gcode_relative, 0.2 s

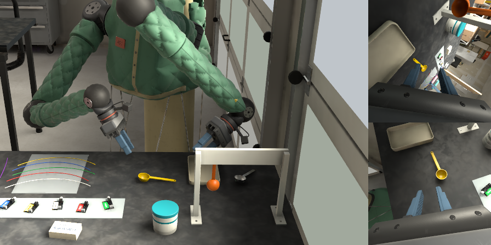R 561 367 92, -17 50 -85, 85 50 13, 32. L 460 592 111, 79 -29 -55, 57 0 82, 45. Camera 1632 1373 900, -73 -53 -43, -59 80 2

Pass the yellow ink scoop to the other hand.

T1 G91 G1 X6.1 Y39.7 Z-2.7 A-2.9 B-0.5 C4.0 S32.0
T2 G91 G1 X-0.1 Y0.1 Z0.0
